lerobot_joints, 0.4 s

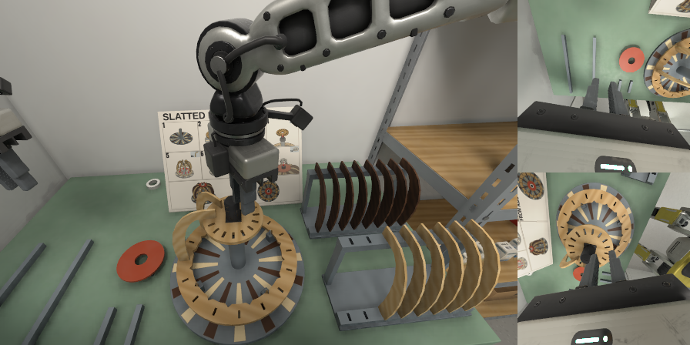R joints 128 5 -114 97 -52 70 133, 366 39 256, 0 1 -100, -83 -56 0, 20. L joints 133 78 -119 102 -79 102 21, 379 420 272, 0 0 -100, -2 -100 0, 18. Torso joints 420. Base. Head 2 38. Camera 126 3 505, 78 3 -62, 4 -100 0
{"right_j1.pos": 128.1, "right_j2.pos": 4.5, "right_j3.pos": -113.6, "right_j4.pos": 96.8, "right_j5.pos": -51.9, "right_j6.pos": 69.6, "right_j7.pos": 133.1, "right_grip.pos": 18, "left_j1.pos": 133.3, "left_j2.pos": 78.5, "left_j3.pos": -119.1, "left_j4.pos": 102.1, "left_j5.pos": -79.2, "left_j6.pos": 101.6, "left_j7.pos": 21.5, "left_grip.pos": 17, "t1.pos": 420.0, "forward.pos": 0.0, "left.pos": 0.0, "turn_left.pos": 0.0, "pan.pos": 2.4, "tilt.pos": 38.3}

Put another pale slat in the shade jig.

{"right_j1.pos": 128.5, "right_j2.pos": 26.3, "right_j3.pos": -113.9, "right_j4.pos": 114.6, "right_j5.pos": -59.7, "right_j6.pos": 73.1, "right_j7.pos": 105.5, "right_grip.pos": 18, "left_j1.pos": 133.3, "left_j2.pos": 78.4, "left_j3.pos": -119.1, "left_j4.pos": 102.1, "left_j5.pos": -79.2, "left_j6.pos": 101.6, "left_j7.pos": 21.5, "left_grip.pos": 17, "t1.pos": 420.0, "forward.pos": 0.0, "left.pos": 0.0, "turn_left.pos": 0.0, "pan.pos": 2.4, "tilt.pos": 38.3}
